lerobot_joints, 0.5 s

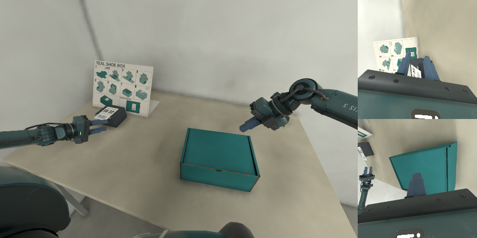R joints 88 30 -92 71 -63 65 -153, 568 -66 195, 0 56 -83, 13 -82 -56, 0. L joints 20 88 -58 80 27 31 -47, 478 533 108, 86 -33 -39, -30 28 -91, 32. Torso joints 423. Base. Head 19 39. Camera 110 28 562, 73 26 -63, 33 -94 0
{"right_j1.pos": 87.8, "right_j2.pos": 29.7, "right_j3.pos": -92.0, "right_j4.pos": 70.9, "right_j5.pos": -63.2, "right_j6.pos": 64.9, "right_j7.pos": -152.9, "right_grip.pos": 0, "left_j1.pos": 19.6, "left_j2.pos": 87.7, "left_j3.pos": -58.4, "left_j4.pos": 79.8, "left_j5.pos": 26.9, "left_j6.pos": 30.9, "left_j7.pos": -46.7, "left_grip.pos": 29, "t1.pos": 423.2, "forward.pos": 0.0, "left.pos": 0.0, "turn_left.pos": 0.0, "pan.pos": 19.5, "tilt.pos": 38.9}

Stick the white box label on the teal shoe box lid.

{"right_j1.pos": 87.2, "right_j2.pos": 29.6, "right_j3.pos": -91.4, "right_j4.pos": 69.9, "right_j5.pos": -62.7, "right_j6.pos": 65.5, "right_j7.pos": -155.9, "right_grip.pos": 1, "left_j1.pos": 13.3, "left_j2.pos": 81.9, "left_j3.pos": -55.8, "left_j4.pos": 70.0, "left_j5.pos": 61.6, "left_j6.pos": 34.4, "left_j7.pos": -64.7, "left_grip.pos": 29, "t1.pos": 423.2, "forward.pos": 0.0, "left.pos": 0.0, "turn_left.pos": 0.0, "pan.pos": 19.4, "tilt.pos": 38.9}
